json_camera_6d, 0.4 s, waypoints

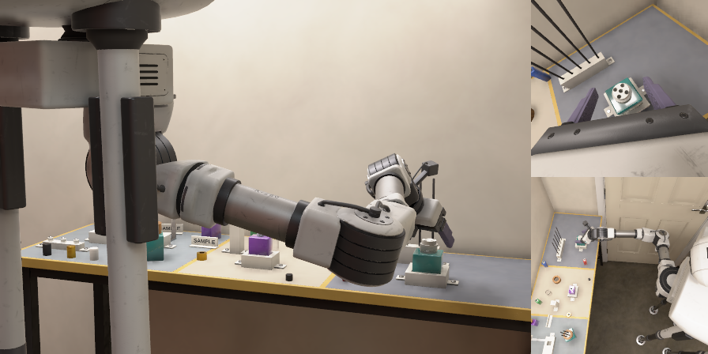R 329 121 1457, 47 55 69, 77 12 -63, 80. Base. Camera 422, 0 -99 -14
{"arm": {"position": [0.329, 0.121, 1.457], "rotation": [0.429, -0.824, 0.370, 0.769, 0.119, -0.627], "gripper": 0.080}, "base": [0.000, 0.000, 0.000]}

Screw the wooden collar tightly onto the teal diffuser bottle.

{"arm": {"position": [0.324, 0.100, 1.458], "rotation": [0.405, -0.813, 0.419, 0.792, 0.082, -0.605], "gripper": 0.080}, "base": [0.000, 0.000, 0.000]}
